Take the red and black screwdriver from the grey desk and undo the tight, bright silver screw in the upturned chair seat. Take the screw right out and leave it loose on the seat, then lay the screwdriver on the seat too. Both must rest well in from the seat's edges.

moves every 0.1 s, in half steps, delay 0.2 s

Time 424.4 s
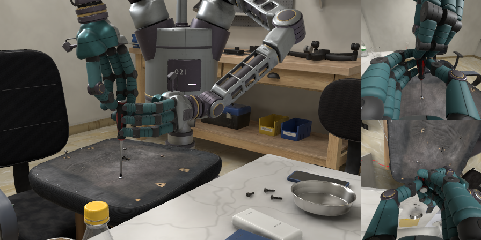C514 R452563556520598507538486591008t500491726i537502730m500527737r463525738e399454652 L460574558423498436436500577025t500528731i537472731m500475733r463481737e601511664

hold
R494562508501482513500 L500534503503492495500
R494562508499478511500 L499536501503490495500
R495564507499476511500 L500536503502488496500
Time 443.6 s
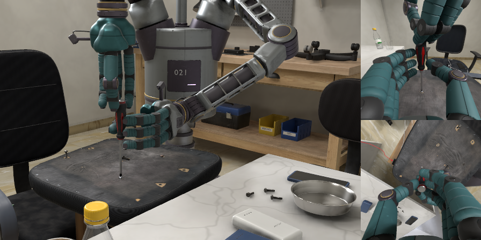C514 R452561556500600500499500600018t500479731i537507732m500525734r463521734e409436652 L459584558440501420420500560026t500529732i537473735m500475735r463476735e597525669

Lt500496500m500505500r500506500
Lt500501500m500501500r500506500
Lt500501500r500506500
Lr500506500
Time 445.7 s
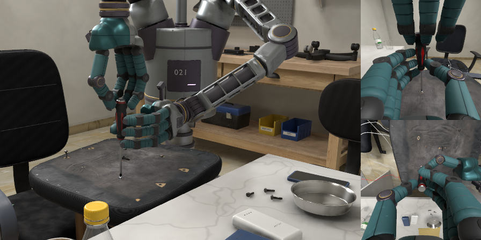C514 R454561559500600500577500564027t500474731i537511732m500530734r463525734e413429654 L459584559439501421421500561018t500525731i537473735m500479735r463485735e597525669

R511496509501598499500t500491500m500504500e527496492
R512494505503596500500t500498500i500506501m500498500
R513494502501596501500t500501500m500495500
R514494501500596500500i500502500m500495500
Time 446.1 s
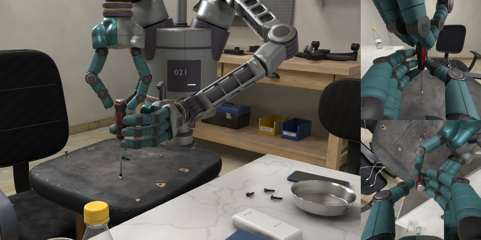C514 R457561560501600500599499485045t500464732i537530734m500537734r463531734e418424654 L459584559439501420420500561018t500525732i537473734m500479735r463485735e597525669

R514496501500598500500t500502500i500501500m500495500
R511496498501600499500m500497500
R510496494501600499500
R509496492500600500500e536508486
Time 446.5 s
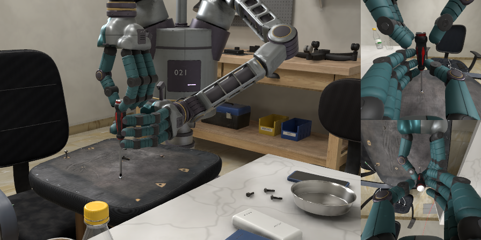C514 R459561559501600500568499427038t500466731i537531734m500532734r463531734e426420653 L459584559439501420420500561018t500525732i537473734m500479735r463485735e597525669

R509496492500602500500
R505496490500604500500
R501494489500604500500
R499494490500606500500
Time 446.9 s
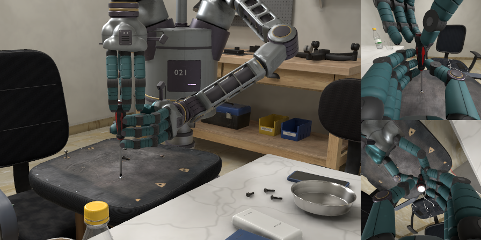C514 R460561557500600500495500400037t500466731i537531734m500531734r463531734e434419652 L459584559439501420420500561018t500525732i537473734m500479735r463485735e597525669

R498496491500606500500
R495496491500606500500
R492498494499606501500
R490496495499606501500
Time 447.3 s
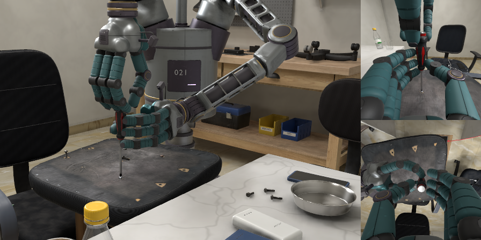C514 R459561554501600501423501436037t500466731i537531734m500531734r463531734e442419651 L459584559439501420420500561018t500525732i537473734m500479735r463485735e597525669

R489494497499606501500e527508494
R487494498499606501500
R489498502499606501500
R488498505500606500500
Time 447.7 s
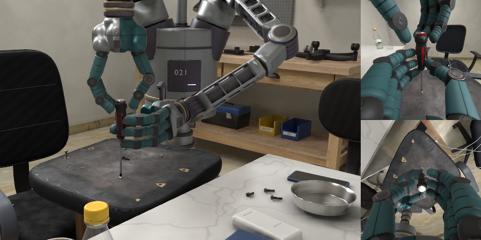C514 R456561553501600500403500523037t500466731i537531734m500531734r463531734e449419651 L459584559439501420420500561018t500525732i537473734m500479735r463485735e597525669

R490496509500606500500
R490496509500604503500
R492496512500604503500
R497496511500592503500
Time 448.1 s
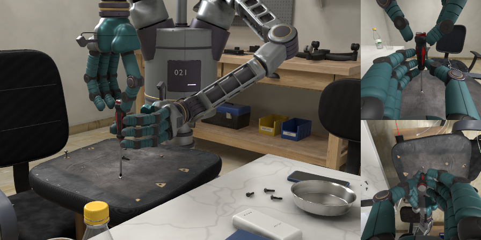C514 R454561554501600500442500582037t500466731i537531734m500531734r463531734e456417651 L459584559439501420420500561018t500525732i537473734m500479735r463485735e597525669

R497496508500552503500
hold
hold
R500496503500498500500i500499500r500499500
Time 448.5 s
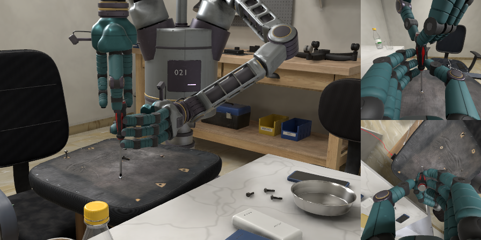C514 R453561555500600500483500599037t500466731i537531734m500531734r463531734e461416652 L459584559439501420420500561018t500525732i537473734m500479735r463485735e597525669

R500496506t500504500i500495500m500496500r500495500
hold
Ri500495500m500496500r500495500
Rt500504500i500495500m500496500r500495500
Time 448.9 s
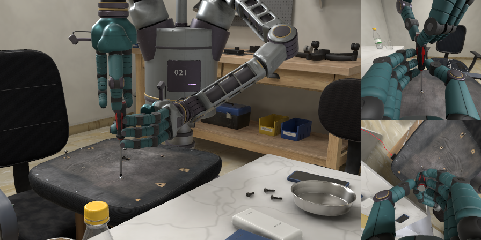C514 R453561556500600500482500598032t500468731i537527734m500529734r463528734e460416652 L459584559439501420420500561018t500525732i537473734m500479735r463485735e597525669

R500498500500492500500t500504500i500495500m500495500r500495500
R503500497500454500500i500495500m500501500r500495500
R506500495499412501500t500504501i500495500m500501500r500495500
R509498492499392501500t500499501i500495500r500495500e460520488
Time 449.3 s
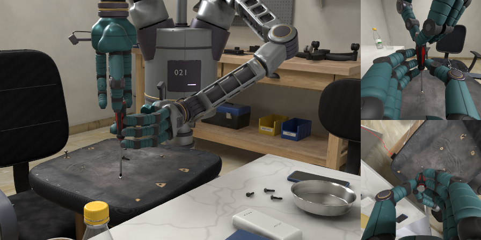C514 R453562555500600500468500595026t500472731i537522734m500526735r463522734e459417652 L459584558439501420420500561018t500525732i537473734m500479735r463485735e597525669

R510496494500392500500i500495500r500495500
R513496496499392499500t500498500i500495500r500501500
R514496498499392499500i500495500r500502500
R515496502499392499500i500495500
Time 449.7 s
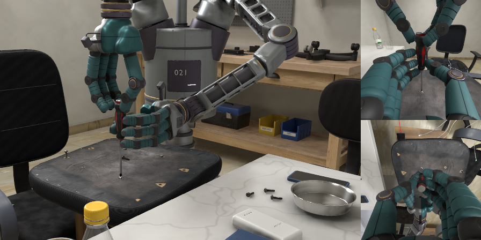C514 R456562553499600500405499530028t500472732i537515735m500528735r463518734e451418651 L459584558440501420420500560018t500526732i537473734m500479735r463485735e597525668

R514496504501394499500i500495500
R514496506501394499500t500502500i500500499r500499500
R511496509499394499500t500507498i500499499m500496499r500497499
R511496512499392499500t500511496i500497498m500494498r500494498
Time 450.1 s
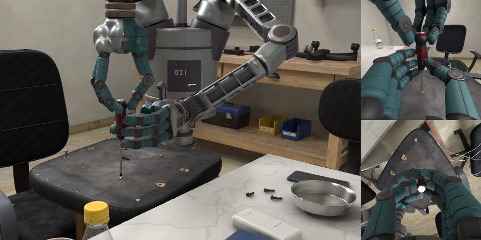C514 R458562554499600500409500460028t500472732i537511734m500528735r463520735e445419651 L459584558440501420420500560018t500526732i537473734m500479735r463485735e597525669

R509496513500392500500t500512496i500496499m500493498r500493498
R506496516501394499500e461520495
R503494516501394499500i500497499m500492498r500494498e456520496
R501496516501394499500r500493498 Li500502500m500503499r500501500
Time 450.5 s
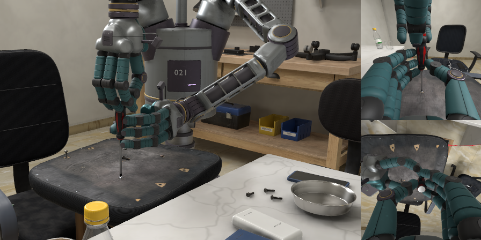C514 R460562556500600499468499405021t500477731i537508733m500527735r463518734e437419652 L459584558440501420420500560018t500526732i537474734m500480735r463486734e597525669

R501496516501396499500
R496496514500396500500t500509497
R494496514500396500500
R495496512501398499500
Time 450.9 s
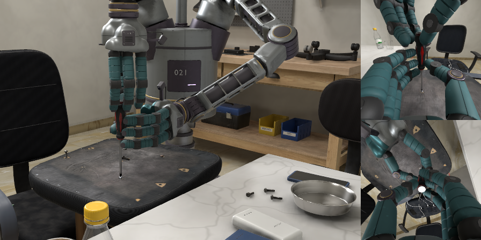C514 R459562558500600499547500412021t500477731i537507732m500526735r463518735e429420653 L459584559440501420420500560018t500526732i537473734m500480734r463486735e597525669

R491496508500400500500
R490498506500402500500
R493496507500402500500e466534492
R491496502500400500500 Lr500502499
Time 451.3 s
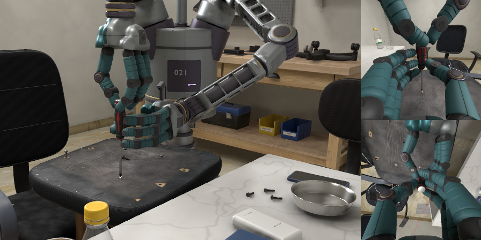C514 R457562560500600500598500479021t500477731i537506732m500526735r463518735e421422654 L459584559440501420420500560018t500526732i537474734m500480734r463486735e597525669

R492498500500402500500
R495498497500404500500
R496498496500406500500
R495498494499406499500
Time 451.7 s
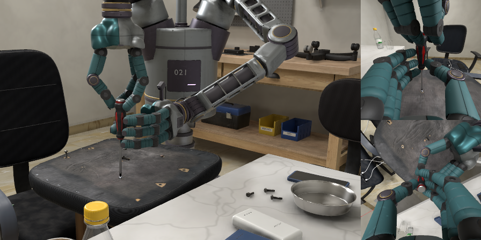C514 R454562559500600500590500543021t500477731i537506732m500526735r463517735e414428653 L459584558440501420420500560018t500526732i537474734m500480734r463486734e597525669

R497498494499404499500
R500496492497404500500
R502496490499406501500e491540490
R503496492499416501500
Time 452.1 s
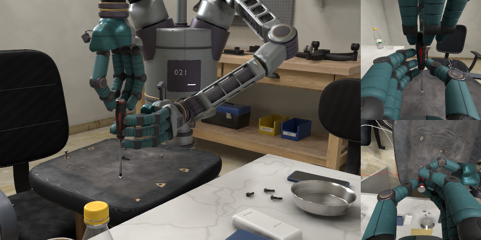C514 R453562557500600500538500592021t500477731i537506732m500526735r463517735e411433653 L459584558440501420420500560018t500526732i537474734m500480734r463486734e597525669

R503498497499450499500
R503498500
hold
R504496502
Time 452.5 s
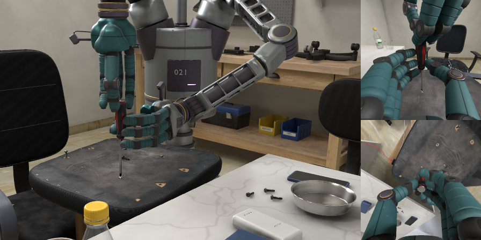C514 R453562556500600501499499600021t500477731i537506732m500526735r463518735e409437652 L459584558440501420420500560018t500526732i537474735m500479735r463486734e597525669

Rt500506498m500495498r500495498
R503494503499504501500t500502499m500498499r500498499
R503494503499516501500t500499500i500501500m500501500r500501500
R504494507499550499500t500498500i500502500m500501500r500501500
